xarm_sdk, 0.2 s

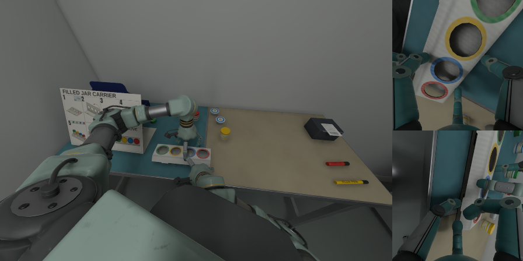R 352 167 29, 49 46 -73, 84 -4 54, 9, tips 0 0 147, 16 10 108, -16 9 109. L 433 248 44, -12 -5 -99, 16 98 -7, 101, tips 0 58 147, 58 -32 146, -45 -25 146. Base. Head 26 46. Camera 97 37 582, 62 30 -72, 44 -90 0
right.set_servo_cartesian([352.2, 166.5, 29.3, 143.7, -24.3, 104.0])
right.set_gripper_position(55)
right.move_thumb(0.0, -0.2, 147.0)
right.move_index(16.1, 9.8, 108.1)
right.move_middle(-16.3, 9.2, 108.5)
left.set_servo_cartesian([432.6, 247.6, 43.6, -175.8, -6.4, 170.3])
left.set_gripper_position(603)
left.move_thumb(0.0, 58.0, 147.2)
left.move_index(57.8, -32.2, 146.1)
left.move_middle(-44.6, -25.0, 146.5)
base.move(0.0, 0.0, 0.0)
head.move(26.0, 45.9)

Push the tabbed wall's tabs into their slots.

right.set_servo_cartesian([354.3, 167.4, 34.9, 143.7, -24.2, 104.0])
right.set_gripper_position(58)
right.move_thumb(0.0, -0.4, 146.9)
right.move_index(16.1, 9.9, 108.0)
right.move_middle(-16.4, 9.2, 108.5)
left.set_servo_cartesian([433.4, 248.3, 41.0, -176.5, -5.4, 170.3])
left.set_gripper_position(515)
left.move_thumb(0.0, 57.1, 147.2)
left.move_index(48.5, -28.0, 147.3)
left.move_middle(-41.3, -24.1, 146.4)
base.move(0.0, -0.1, 0.0)
